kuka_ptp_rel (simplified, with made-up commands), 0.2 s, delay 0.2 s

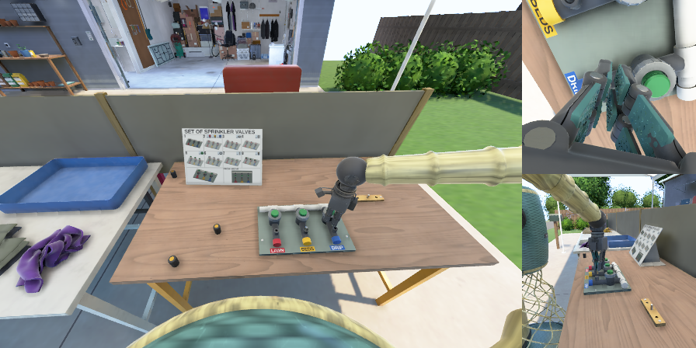R joints 130 60 41 135 -85 -68 7, 521 -271 106, 0 0 -100, 85 -52 -1, 7. Torso joints 608. Base. Head 0 41. Camera 135 -1 665, 76 -1 -65, -1 -100 0

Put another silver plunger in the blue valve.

PTP_REL {A1 0.05, A2 0.51, A3 -0.41, A4 0.12, A5 -0.42, A6 -0.03, A7 -0.25}
GRIP(4.6)
